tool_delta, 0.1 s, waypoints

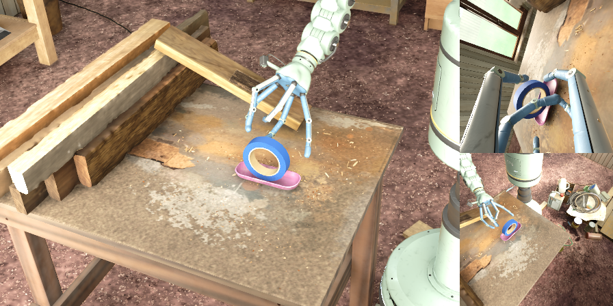R 5 989 1361, -57 49 -66, 65 76 0, 125, tips 0 -37 192, 35 -11 192, 26 36 192, -74 102 179, 33 11 144. Camera 1086, -4 61 79, 100 7 0

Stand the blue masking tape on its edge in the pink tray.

R490472426500499500499t500500500i500500500m500500500r500500500l500500500
